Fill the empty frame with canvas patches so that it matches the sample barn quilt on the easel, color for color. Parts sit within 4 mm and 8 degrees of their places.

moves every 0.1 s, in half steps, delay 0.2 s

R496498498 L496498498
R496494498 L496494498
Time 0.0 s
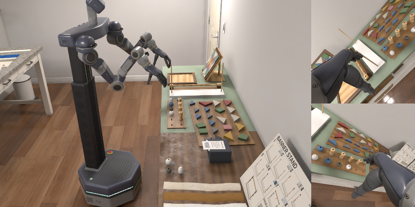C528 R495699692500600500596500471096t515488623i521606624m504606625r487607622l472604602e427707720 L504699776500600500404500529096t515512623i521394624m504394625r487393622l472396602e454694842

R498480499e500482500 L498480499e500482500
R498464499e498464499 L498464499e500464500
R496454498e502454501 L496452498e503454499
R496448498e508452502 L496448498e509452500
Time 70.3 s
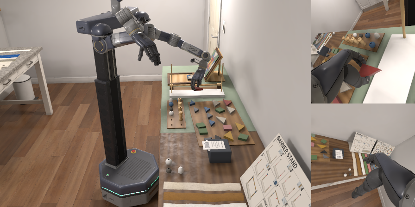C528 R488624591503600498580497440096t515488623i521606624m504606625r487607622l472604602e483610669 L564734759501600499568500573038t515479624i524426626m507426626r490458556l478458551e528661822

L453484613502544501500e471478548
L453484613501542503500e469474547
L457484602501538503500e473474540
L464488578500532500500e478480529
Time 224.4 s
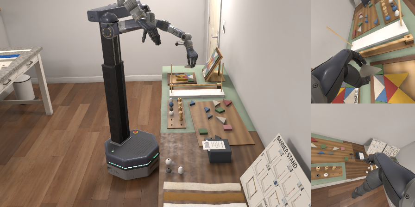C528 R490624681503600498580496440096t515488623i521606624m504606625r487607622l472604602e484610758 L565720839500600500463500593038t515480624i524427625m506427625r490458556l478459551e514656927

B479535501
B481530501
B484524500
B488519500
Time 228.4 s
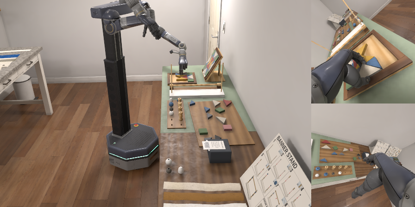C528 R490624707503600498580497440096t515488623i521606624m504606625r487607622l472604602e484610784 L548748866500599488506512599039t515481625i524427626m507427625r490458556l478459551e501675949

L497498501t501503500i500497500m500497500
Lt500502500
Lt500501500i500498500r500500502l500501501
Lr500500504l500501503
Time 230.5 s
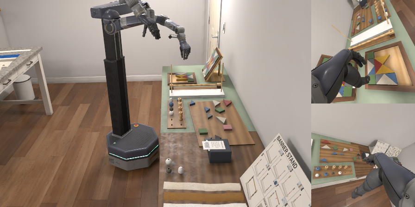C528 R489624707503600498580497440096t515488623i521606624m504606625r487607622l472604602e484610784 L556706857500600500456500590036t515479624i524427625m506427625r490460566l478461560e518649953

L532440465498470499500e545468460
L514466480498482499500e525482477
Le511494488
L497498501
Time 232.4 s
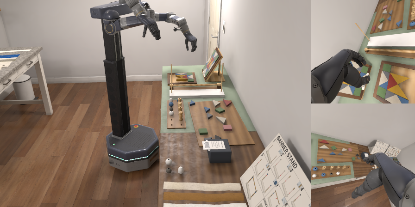C528 R490624699503600498580496440096t515488623i521606624m504606625r487607622l472604602e484610773 L565691840500600499433500574036t515479624i524427625m506427625r490460566l478461560e529643933

B525458500
B528454501
B530451501
B532447500
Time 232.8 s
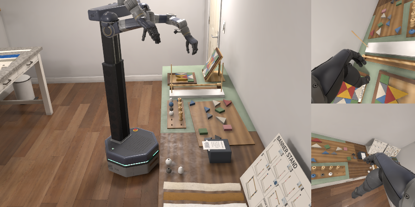C528 R489624678503600498580496440096t515488623i521606624m504606625r487607622l472604602e484610752 L564690819500600499433500574036t515479624i524427625m506427625r490460566l478461560e528643912

B534444500
B535443500
B535441500
B536440500
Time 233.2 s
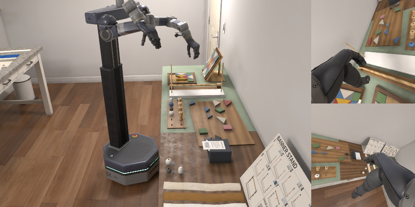C528 R490624650503600498580497441096t515488623i521606624m504606625r487607622l472604602e484610723 L565691791500600499433500574036t515479624i524427625m506427625r490460566l478461560e528643883

B536440500
B536441500
B535442501
B534443501
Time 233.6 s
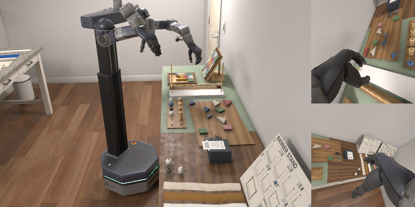C528 R489624619503600498580497441096t515488623i521606624m504606625r487607622l472604602e483610692 L564690759500600499433500574036t515479624i524427625m506427625r490460566l478461560e528643852

B532446500
B531449500
B529452500
B526456500
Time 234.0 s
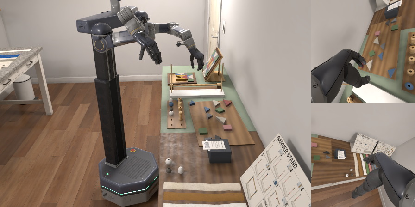C528 R489624589503600498580497441096t515488623i521606624m504606625r487607622l472604602e483609664 L564690730500600500432500574036t515479624i524427625m506427625r490460566l478461560e528643824

B523461500
B521466500
B518472500
B514478500
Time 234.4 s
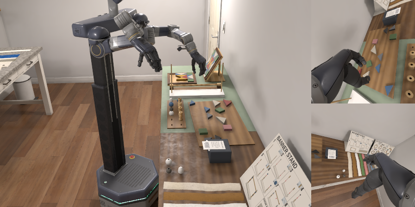C528 R489624567503600498580497441096t515488623i521606624m504606625r487607622l472604602e483609643 L564690708500600500432500574036t515479624i524427625m506427625r490460566l478461560e527643803

B510483500
B506489501
B503495501
hold
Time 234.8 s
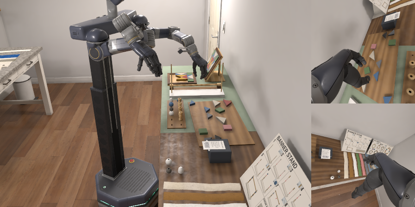C528 R489624556503600498580497441096t515488623i521606624m504606625r487607622l472604602e483609634 L564690697500600500432500574036t515479624i524427625m506427625r490460566l478461560e527643794

hold
hold
hold
hold
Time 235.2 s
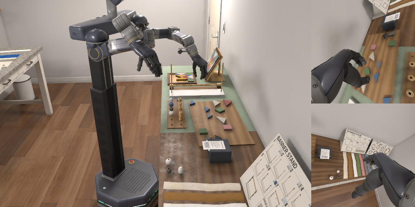C528 R490624556503600498581496441096t515488623i521606624m504606625r487607622l472604602e484609633 L564690697500600499432500574036t515479624i524427625m506427625r490460566l478461560e527643794

hold
hold
hold
hold
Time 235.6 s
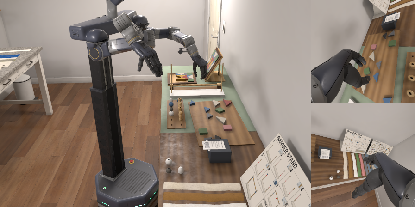C528 R490624556503600498581497441096t515488623i521606624m504606625r487607622l472604602e484610633 L564691697500600500432500574036t515479624i524427625m506427625r490460566l478461560e527643794

L508528488500486500500
L520562474500472500500
L531588462500462500500
L537604454501452498500e525566421
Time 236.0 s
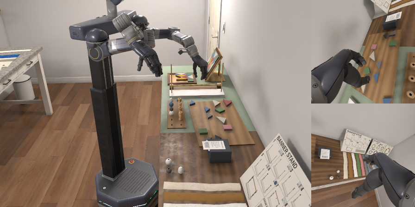C528 R489624556503600498581496441096t515488623i521606624m504606625r487607622l472604602e484610633 L566695695500600499427500568036t515479624i524427625m506427625r490460566l478461560e529647789

L539612450501448498500e521568407
L538612452501448498500e513568401
L536614456501450498500e504564396
L533612458499452497500e498554394
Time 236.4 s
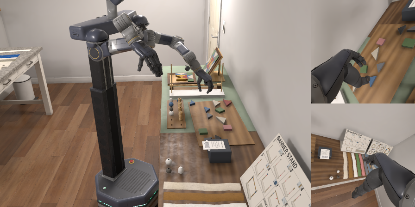C528 R490624556503600498581497441096t515488623i521606624m504606625r487607622l472604602e484610633 L575718685499600500408499538036t515479624i524427625m506427625r490460566l478461560e533662770

L521596472499460497500e492542415
L508572488499472497500e489530443
L501538498
hold
